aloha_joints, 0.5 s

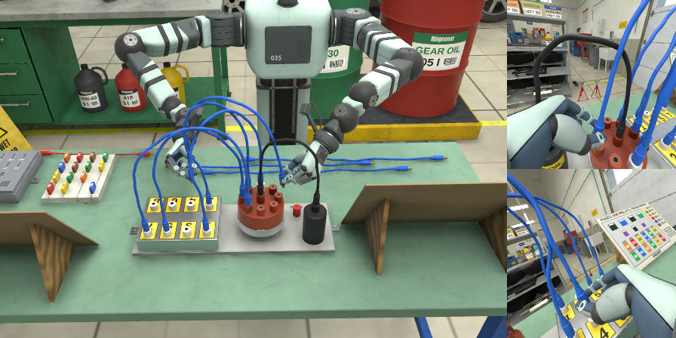R joints 101 66 45 116 -27 48 -15, 595 -273 136, 77 56 -31, 60 -80 5, 3, tips 15 28 104, 14 49 105, 6 38 53, -9 36 47. L joints 90 24 91 73 32 2 -25, 657 -36 171, -2 -77 -64, -100 1 2, 4, tips 13 -28 104, 14 -51 105, 5 -38 53, -8 -37 47. Torso joints 695. Base. Camera 1477 -87 856, -78 -2 -63, -1 100 -2
[1.579, 0.413, 1.587, 1.269, 0.563, 0.033, -0.428, 0.04, 0.013, -0.028, 0.104, 0.014, -0.051, 0.105, 0.005, -0.038, 0.053, -0.008, -0.037, 0.047, 1.758, 1.145, 0.787, 2.016, -0.466, 0.835, -0.261, 0.04, 0.015, 0.028, 0.104, 0.014, 0.049, 0.105, 0.006, 0.038, 0.053, -0.009, 0.036, 0.047, 0.695, 0.000, 0.000, 0.000]

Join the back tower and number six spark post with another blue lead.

[1.505, 0.167, 1.621, 0.866, 0.442, -0.111, -0.462, 0.00, 0.014, -0.038, 0.101, 0.015, -0.042, 0.102, 0.005, -0.038, 0.053, -0.008, -0.036, 0.047, 1.666, 1.102, 0.790, 1.818, -0.522, 0.785, -0.093, 0.00, 0.016, 0.049, 0.096, 0.017, 0.028, 0.095, 0.006, 0.038, 0.053, -0.009, 0.036, 0.047, 0.693, 0.000, 0.000, 0.000]
